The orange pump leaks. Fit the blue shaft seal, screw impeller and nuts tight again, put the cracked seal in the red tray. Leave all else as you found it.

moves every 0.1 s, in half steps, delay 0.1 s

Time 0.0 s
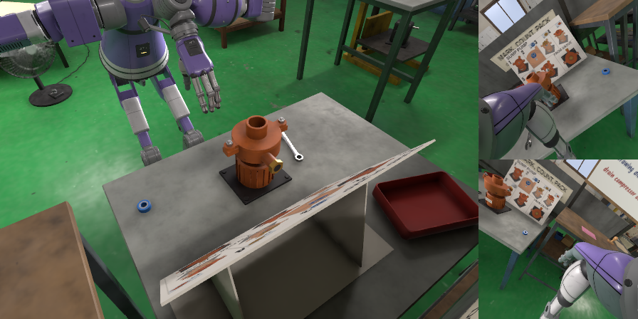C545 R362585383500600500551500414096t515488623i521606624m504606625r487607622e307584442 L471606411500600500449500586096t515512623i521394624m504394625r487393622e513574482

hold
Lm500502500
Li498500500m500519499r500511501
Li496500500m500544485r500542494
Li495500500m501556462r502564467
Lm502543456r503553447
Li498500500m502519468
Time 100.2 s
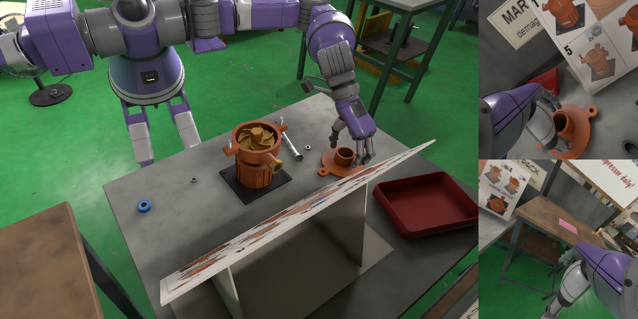C545 R357585342500600500536500407096t515488623i521606624m504606625r487607622e312585409 L563628382500600500446500584061t515491625i524416626m507415625r490460566e552578478

L500480500
hold
hold
hold
Lt503498500i500497499
Lt527483499i500486498m499491501r500501505
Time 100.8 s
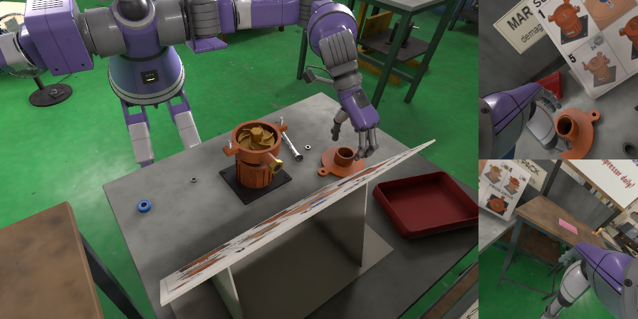C545 R357585342500600500536500407096t515488623i521606624m504606625r487607622e312585409 L563623382500600500446500584061t515491625i524416626m507415625r490460566e552576478

Lt550459488i502462488m499472500r499495530
Lt552437470i502451478m498452491r496456553
Lt524427456m498449483r493404533
Lt493440459i501480486m499464482r494401501
Li500491491m499483488r495435478
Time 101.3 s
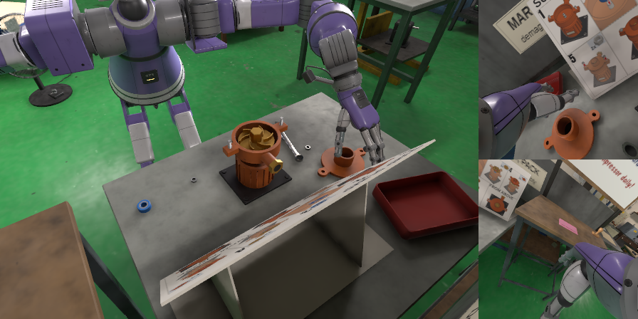C545 R357585342500600500536500407096t515488623i521606624m504606625r487607622e312585409 L563623382500600500446500584042t575420590i526365605m505362615r485396621e552576478

Lt492490493i499497497m500492492r499486491
Lt498505505i494517514m499514509r500506505
Lt495520512i491551528m499565517r502544520
Lt483533512i492581524m501599489r505585501
Lt471543502i496571510m502585461r507588465
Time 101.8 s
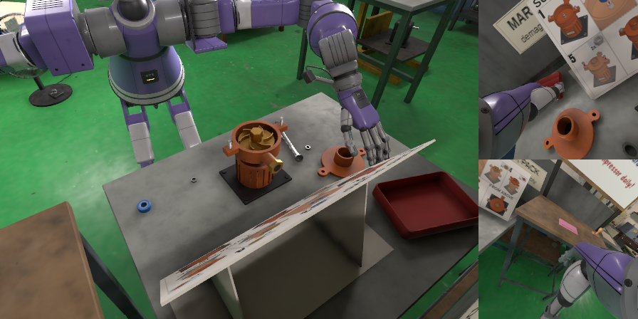C545 R357585342500600500536500407096t515488623i521606624m504606625r487607622e312585409 L563623382500600500446500584004t556410586i519390622m503391625r484384617e552576478

Lt470537495i500543499m503543455r506557448
Lt478526492i500514497
Lt489510495i500504499
Lt494503496i501504499m501500495r500500495
L500488500t497502498m501500495
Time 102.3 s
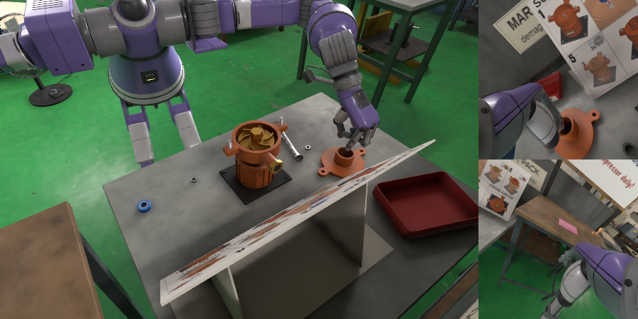C545 R357585342500600500536500407096t515488623i521606624m504606625r487607622e312585409 L563623382500600500446500584000t523454582i517450625m506457579r490460568e552576478

L500466500
L494442499t499501499
L483422500t500500499
L462418497
L433432497
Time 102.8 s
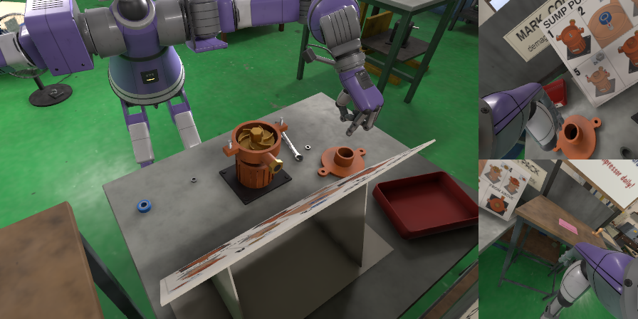C545 R357585342500600500536500407096t515488623i521606624m504606625r487607622e312585409 L560609382500600499446500584000t521456581i518452625m507457574r490460566e552574477

L410446496e497476478
L401460497e495472472
L397466497e495472467
L397468497e492470460
L394468497
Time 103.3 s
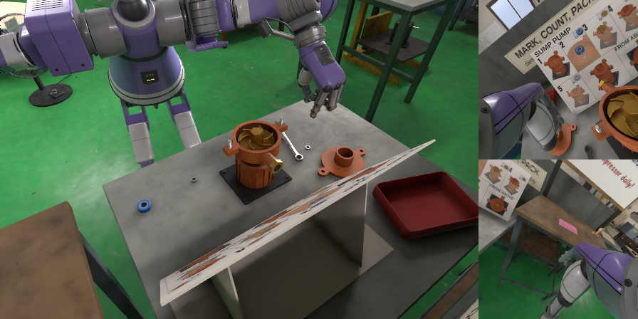C545 R357585342500600500536500407096t515488623i521606624m504606625r487607622e312585409 L535596381500600499446501584000t521456580i518452625m507457574r490460566e551568471

L396470496
L403484496
L411510497
L434532499e488488465
L470544499
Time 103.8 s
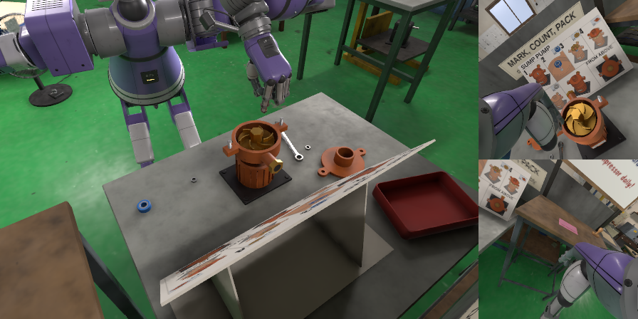C545 R357585342500600500536500407096t515488623i521606624m504606625r487607622e312585409 L509594380500600500446500584000t521456580i518452625m507457574r490460566e547560457

L494542499
L500538500
L500528500
L500522500
L500516500
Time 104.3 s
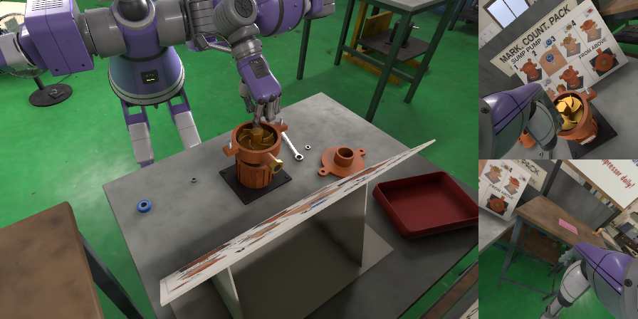C545 R357585342500600500536500407096t515488623i521606624m504606625r487607622e312585409 L507603380500600500446500584000t521456580i518452625m507457574r490460566e547563454

L500510500
L502506499
hold
L501500502
Li499500500
hold
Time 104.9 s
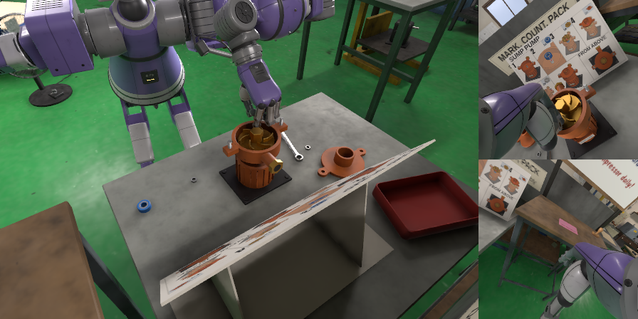C545 R357585342500600500536500407096t515488623i521606624m504606625r487607622e312585409 L507605380500600500446500584000t521456580i518452625m507457574r490460566e547564455

L494500499
L482500495
L473500489
L469500482
L473500470
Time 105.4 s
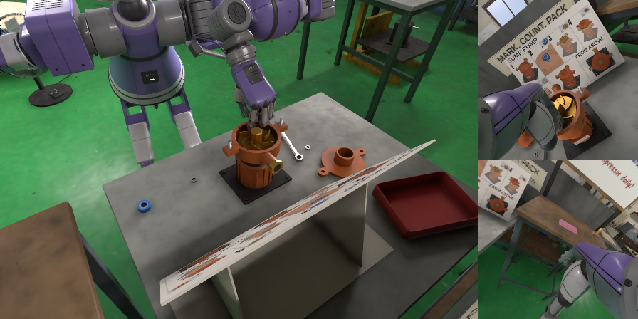C545 R357585342500600500536500407096t515488623i521606624m504606625r487607622e312585409 L503605379500600500446500584000t521456580i517452624m507457574r490460566e546563452

L482500459
L497500453e484490470
L516500453i500498501
L533498463
L544500480i499496501
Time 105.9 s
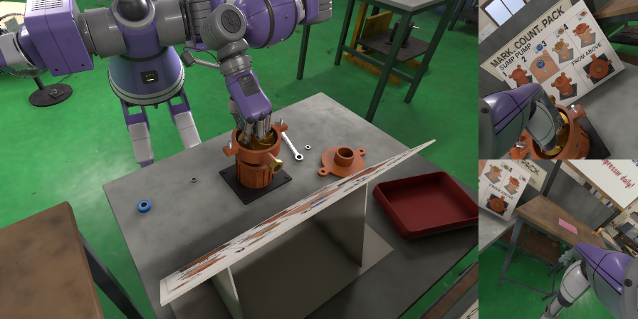C545 R357585342500600500536500407096t515488623i521606624m504606625r487607622e312585409 L502605367500600500446500584000t521456580i518454624m507457574r490460566e542561443

L549500498
L547500516i499496501
L537500533
L520500547i499496501
L500498550i499496501
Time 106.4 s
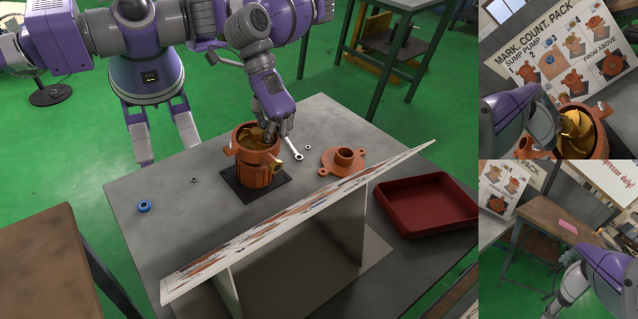C545 R357585342500600500536500407096t515488623i521606624m504606625r487607622e312585409 L513605371500600500446500584000t521456580i517452624m507457574r490460566e546564450

L483498546i499496501
L466500532e499488506
L454500517
L450500500
L453500481i500498500
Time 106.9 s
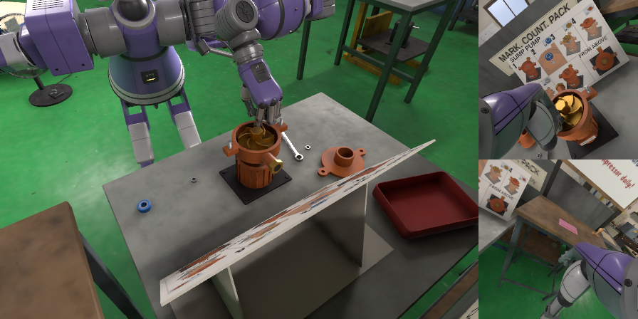C545 R357585342500600500536500407096t515488623i521606624m504606625r487607622e312585409 L506605379500600500446500584000t521456580i517450625m507457574r490460566e547563455

L464500464i500498501
L481500455
L504500452i499497501
L521500457
L536500468i499498501
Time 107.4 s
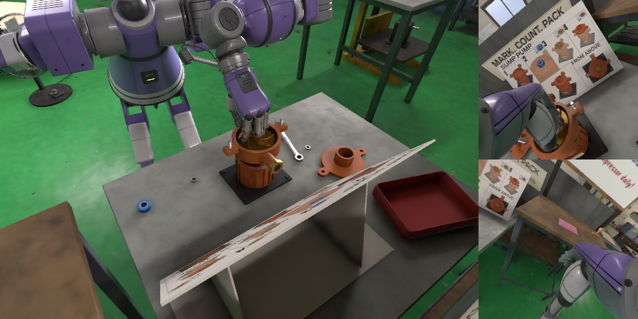C545 R357585342500600500536500407096t515488623i521606624m504606625r487607622e312585409 L500605370500600500446500584000t521456580i517452625m507457574r490460566e543562443

L546500483e511506519
L550500502e515504533
L546500522i500499500e518508541
L533500538i500498501e520510547
L515500548i500498501e516506545
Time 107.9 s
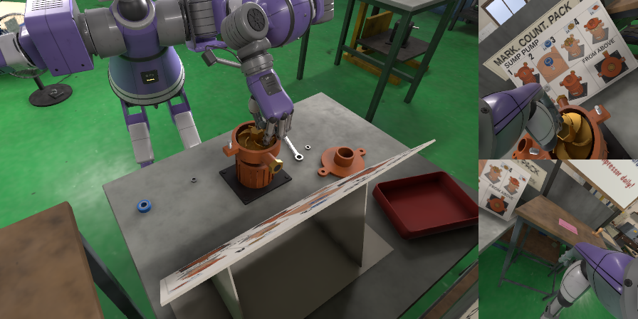C545 R357585342500600500536500407096t515488623i521606624m504606625r487607622e312585409 L512605369500600500446500584000t521456580i517450625m507457574r490460566e545563448

L495500549i499497501e511504534
L476502543i500501500e505498518
L462502530i500504499
L451502514i501508498
L448502494i501508498
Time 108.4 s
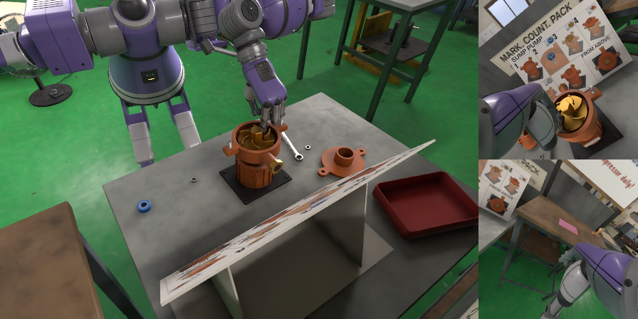C545 R357585342500600500536500407096t515488623i521606624m504606625r487607622e312585409 L509604380500600499446501584000t521456580i516447626m507457574r490460566e548564456

L453502474
L469500461i500504499
L487498453
L506500452e488496475
L525500459i499498501e493496490
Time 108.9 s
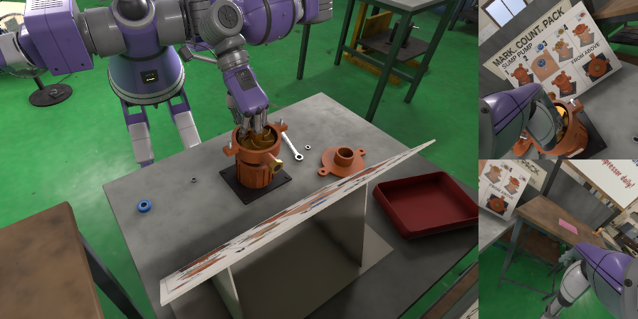C545 R357585342500600500536500407096t515488623i521606624m504606625r487607622e312585409 L500604371500600500446500584000t521456580i518457623m507457574r490460566e543562444

L540500470i499497501
L548500489i499496502
L548500511i499497501
L542500527
L527500540i499497501
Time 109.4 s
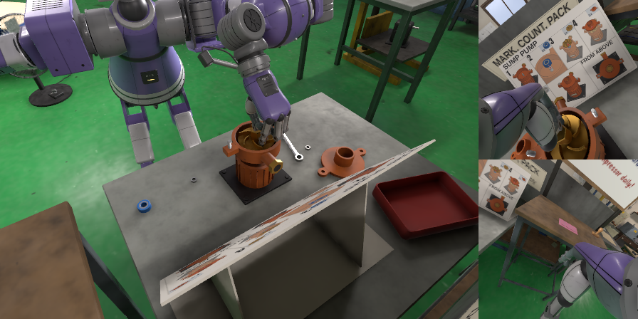C545 R357585342500600500536500407096t515488623i521606624m504606625r487607622e312585409 L511604368500600500446500584000t521456580i517453624m507457574r490460566e544563447

L508500548
L489500548i500499500
L472500541i500501500
L459500525i500502499
L451500506i500501500e489484473
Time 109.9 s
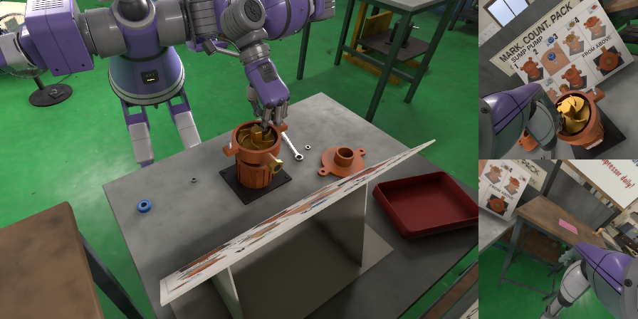C545 R357585342500600500536500407096t515488623i521606624m504606625r487607622e312585409 L510604379500600500446500584000t521456580i517450625m507457574r490460566e548565456

L452500489e484478462
L458500470i500499500
L473498467i500502499
L487494480i500501500
L498488494i499497501
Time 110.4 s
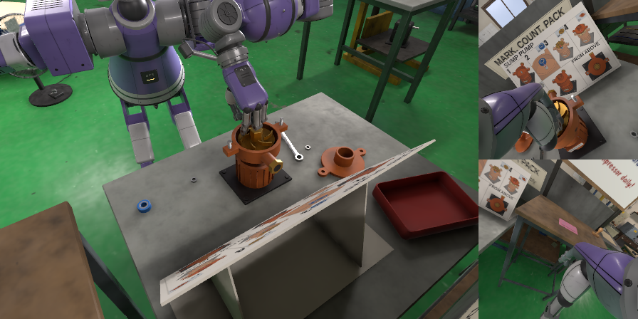C545 R357585342500600500536500407096t515488623i521606624m504606625r487607622e312585409 L500604374500600500446500584000t521456580i517453624m507457574r490460566e544561446

L503480501i500500501
L501470502
L500464500
L499468498
L500482500
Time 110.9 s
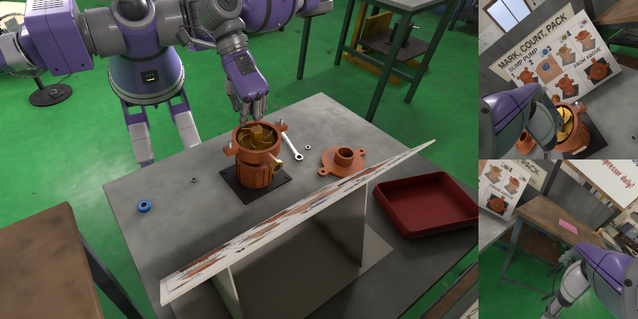C545 R357585342500600500536500407096t515488623i521606624m504606625r487607622e312585409 L500597374500600500446500584000t521456580i517453624m507457574r490460566e543558446

hold
L500500500
hold
Lt500500502i499496501m500500501
Lt499500513i499483504m499499510
Lt497514535i500464505m498488532
Lt495542542i504452502m499459547
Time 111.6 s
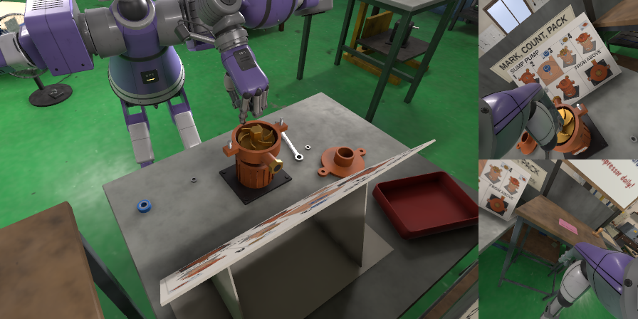C545 R357585342500600500536500407096t515488623i521606624m504606625r487607622e312585409 L500595374500600500446500584000t521456583i517450625m506457576r490460566e542557446

Lt495552530i504457497m500447540
Lt497544510i506472495m501453519
Lm501470504
Lt500509498
hold
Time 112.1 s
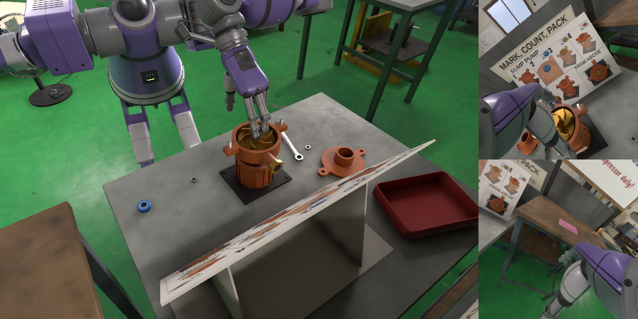C545 R357585342500600500536500407096t515488623i521606624m504606625r487607622e312585409 L500595374500600500446500584096t515509624i523396625m506400626r490460566e542557446

Lt500496501i501503501m501500499
L503500501500504500500t500488501i500510501m501506499
L504502499500508500500t500488501i500515501m500511499
L508502497500512500500t500487500i500512500m500512500
L508502497500512500500t500488500i500511500m500513500
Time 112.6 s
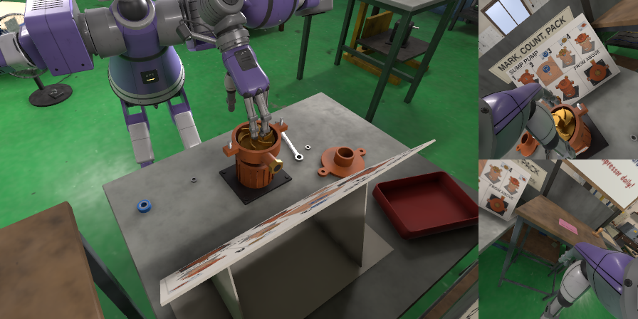C545 R357585342500600500536500407096t515488623i521606624m504606625r487607622e312585409 L500596374500600500449500586084t515502624i523405626m506400625r490460566e543558446

L509504499500512500500t500487500i500511500m500512500
L509504499500514500500t500486500i500512500m500512500
L511502498500514500500t500488500i500511500m500512500
L508502497500514500500i500505500m500512500
L508504497500514500500t500498500i500505500m500505500
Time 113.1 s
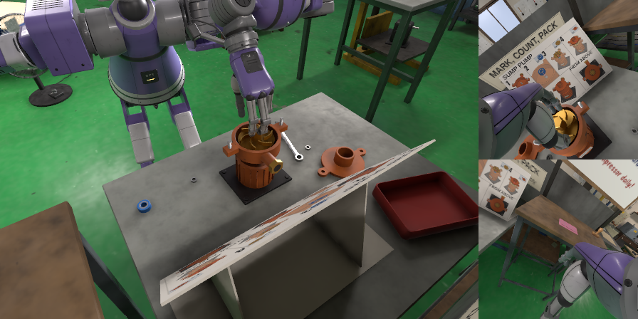C545 R357585342500600500536500407096t515488623i521606624m504606625r487607622e312585409 L503596374500600500460500592047t515483624i523422626m506419625r490460566e545561450

L508504497498514501500t500498500m500504500
L509502499498514501500t500496499i500504499r500500499
L509502499500514500500t500501500i500501500m500501500r500501500e503502512
L508502497500512500500t500497500i500503500m500502500r500501500e503500512
L506502498500512500500t500489498i500506499m500506498r500500498
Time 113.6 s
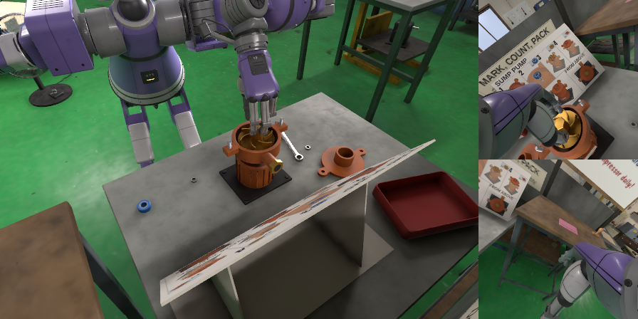C545 R357585342500600500536500407096t515488623i521606624m504606625r487607622e312585409 L505597373500600500472500596035t515478624i523428625m506427625r490460566e547563453

L507504500500512500500t499500500i500499500m500501500r500499500
L506502498500510500500t500503500i500498500
L504508499500506500500m500497501
L502518499r500500501
L500520500
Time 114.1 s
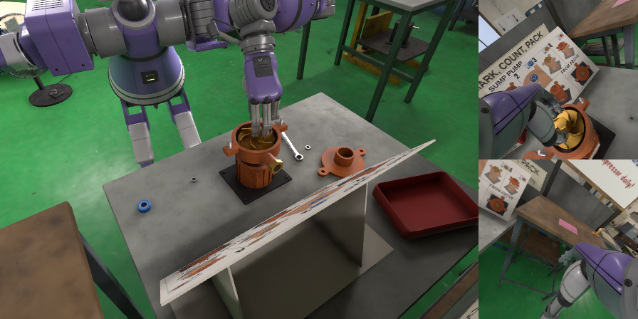C545 R357585342500600500536500407096t515488623i521606624m504606625r487607622e312585409 L506598373500600500482500598035t515478624i523428625m506428625r490459566e548564456

L500514500
L500508500
hold
hold
Lt500496500i500503500m500503500
